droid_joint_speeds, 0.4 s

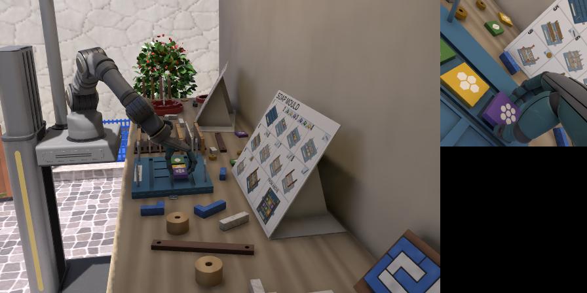R joints 70 49 11 68 32 51 -82, 392 -444 50, 0 0 -100, 100 1 0, 37, tips 12 14 105, 17 63 105, 4 64 105. Torso joints 534. Base. Camera 329 -1545 490, 16 94 -32, 99 -16 0

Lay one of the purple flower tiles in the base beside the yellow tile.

[0.02, 0.03, 0.03, 0.01, 0.02, -0.02, -0.06, 0.73, 0.000, -0.008, 0.001, 0.001, 0.007, 0.000, 0.000, 0.000, 0.000, 0.000, 0.000, 0.000, 0.000]
